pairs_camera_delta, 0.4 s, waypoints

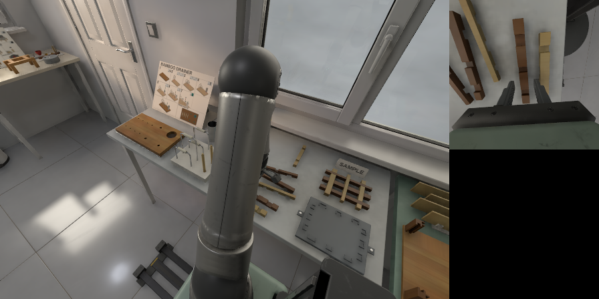R 111 162 809, 0 71 70, -59 57 -57, 40. Base. Camera 727, 0 -71 -70

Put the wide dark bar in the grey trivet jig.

position x=+0 y=+19 z=+19 rotation rx=+0.0 ry=-0.4 rz=+0.4 | base forward=+0 left=+0 turn_left=+0.0
